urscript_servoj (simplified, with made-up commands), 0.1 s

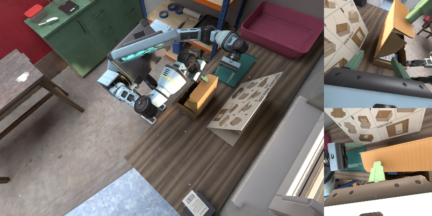R joints 145 10 -77 90 85 -85 85, 544 66 1052, 46 29 -84, 3 -95 -31, 0. L joints 117 43 -60 77 126 -80 -54, 607 171 981, -1 -84 -55, -100 0 3, 78. Torso joints 275. Base. Camera 722 -455 1841, -33 27 -91, 80 58 -12
right: servoj([2.5361, 0.1813, -1.3385, 1.5739, 1.4830, -1.4873, 1.4858])
right: rq_move(255)
left: servoj([2.0369, 0.7561, -1.0514, 1.3409, 2.1992, -1.3978, -0.9432])
left: rq_move(74)
set_torso([0.275])
set_base([0.000, 0.000, 0.0000])

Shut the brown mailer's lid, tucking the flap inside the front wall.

right: servoj([2.5393, 0.1863, -1.3308, 1.6695, 1.4850, -1.5106, 1.5908])
right: rq_move(254)
left: servoj([2.0655, 0.7223, -1.1023, 1.2707, 2.1889, -1.4010, -0.8244])
set_base([0.000, 0.000, 0.0001])
